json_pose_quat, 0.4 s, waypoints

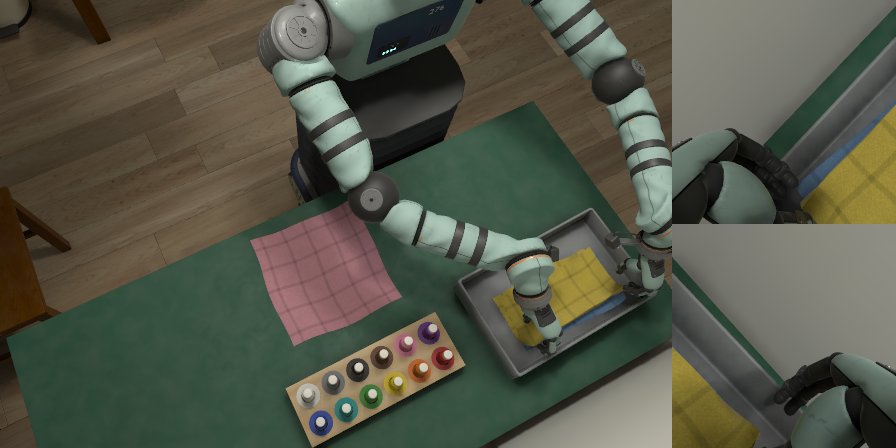R 685 -7 73, 7 1 -100, 100 4 7, 41, tips 13 12 105, 18 66 106, 3 66 105. L 674 207 87, -21 -1 -98, -98 -4 21, 21, tips 12 -23 104, 18 -56 105, 3 -57 105. Base. Camera 684 -459 1152, -32 17 -93, 44 90 1
{"right": {"position": [0.685, -0.007, 0.073], "rotation": [0.021, 0.692, 0.721, 0.027], "gripper": 0.041, "thumb": [0.013, 0.012, 0.105], "index": [0.018, 0.066, 0.106], "middle": [0.003, 0.066, 0.105]}, "left": {"position": [0.674, 0.207, 0.087], "rotation": [0.075, 0.718, -0.688, -0.073], "gripper": 0.021, "thumb": [0.012, -0.023, 0.104], "index": [0.018, -0.056, 0.105], "middle": [0.003, -0.057, 0.105]}, "base": [0.000, 0.000, 0.000]}

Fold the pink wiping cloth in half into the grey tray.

{"right": {"position": [0.683, -0.006, 0.090], "rotation": [0.002, 0.692, 0.722, 0.007], "thumb": [0.012, 0.013, 0.105]}, "left": {"rotation": [0.073, 0.718, -0.688, -0.069], "thumb": [0.012, -0.022, 0.104]}}
